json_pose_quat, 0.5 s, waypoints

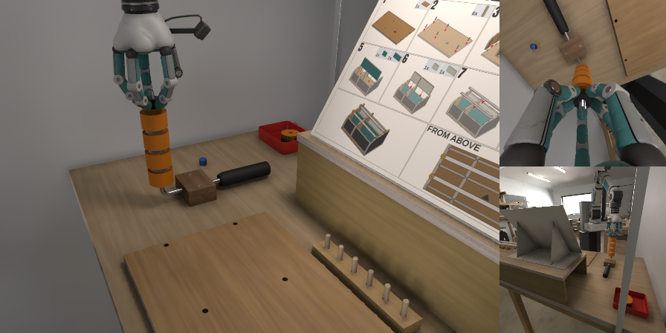R 563 -114 219, 0 0 -100, -83 56 0, 22, tips 0 -20 145, 19 -5 146, 11 15 145, -12 14 146, -19 -6 145. Base. Camera -80 -498 455, 85 27 -45, 30 -96 0
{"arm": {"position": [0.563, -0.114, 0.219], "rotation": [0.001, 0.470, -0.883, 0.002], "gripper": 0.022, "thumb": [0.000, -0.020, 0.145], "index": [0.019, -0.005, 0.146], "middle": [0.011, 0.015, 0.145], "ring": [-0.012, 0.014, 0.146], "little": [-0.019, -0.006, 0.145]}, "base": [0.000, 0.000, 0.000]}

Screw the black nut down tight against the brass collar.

{"arm": {"position": [0.564, -0.113, 0.221], "rotation": [0.001, 0.215, -0.977, -0.001], "gripper": 0.007, "thumb": [0.000, -0.008, 0.138], "index": [-0.003, -0.001, 0.133], "middle": [0.000, 0.001, 0.135], "ring": [0.001, 0.000, 0.134], "little": [0.000, -0.001, 0.134]}}
